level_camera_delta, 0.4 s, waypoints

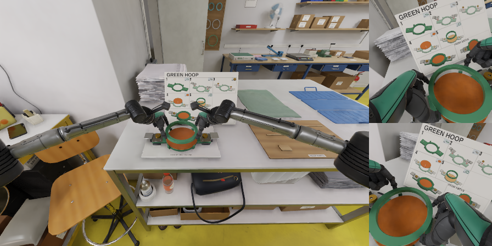R 59 423 479, -34 94 0, 1 0 100, 50, tips 12 2 124, 13 92 125, 6 43 73, -10 40 64, -21 39 58. L -87 423 481, 34 94 1, 1 0 -100, 50, tips 12 -2 124, 14 -92 125, 7 -43 73, -9 -41 65, -21 -39 59. Base. Head 0 38. Camera 496, 0 62 78, 100 0 0

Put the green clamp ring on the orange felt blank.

R495512494500499500497t503501500i501498500m500500500r500500500l499500501 L503512493500501499498t503499501i502501500m500500500r500500500l500500500 B500500500
